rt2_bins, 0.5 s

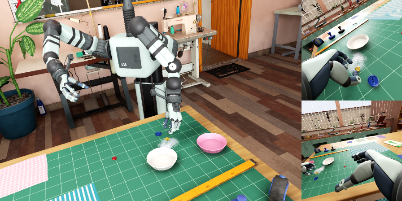R 551 -6 207, -17 82 -54, 97 23 5, 81, tips 13 -10 103, 18 89 104, 3 90 105, -11 90 102. L 509 339 34, 26 -32 -91, -76 -65 0, 14, tips 14 -21 91, 15 -58 91, 5 -36 63, -9 -34 56. Camera 1252 638 580, -81 -39 -45, -38 92 -11

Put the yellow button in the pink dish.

0 128 128 128 128 128 128 0 128 128 128 128 128 128 128 128 128 128 128 128 135 130 103 128 128 128 211 128 128 128 128 128 128 128 128 128 128 128 128
